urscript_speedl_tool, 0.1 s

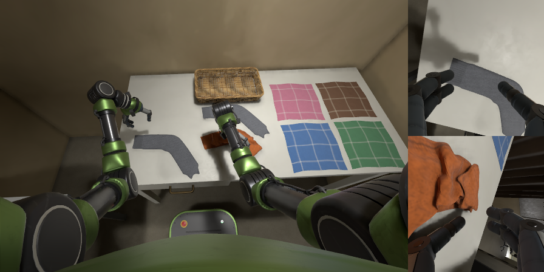R 191 812 363, 64 56 -52, 43 -83 -35, 31, tips 0 -25 146, 12 24 147, -12 24 147. L -308 737 469, 0 100 0, 95 0 30, 65, tips 0 42 146, 12 -40 147, -12 -40 147. Base. Head -3 62. Camera 1663, 0 88 47, 100 0 0

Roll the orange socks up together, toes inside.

speedl(in_tool([-0.017, -0.002, 0.008, 0.00, 0.00, 0.00]), a=5) # right
rq_move(191) # right
set_thumb([0.000, 0.000, 0.000]) # right
set_index([0.000, 0.000, 0.000]) # right
set_middle([0.000, 0.000, 0.000]) # right
speedl(in_tool([0.000, 0.000, 0.000, 0.00, 0.00, 0.00]), a=5) # left
rq_move(123) # left
set_thumb([0.000, 0.000, 0.000]) # left
set_index([0.000, 0.000, 0.000]) # left
set_middle([0.000, 0.000, 0.000]) # left
set_base([0.000, 0.000, 0.00])
set_head([0.00, 0.00])
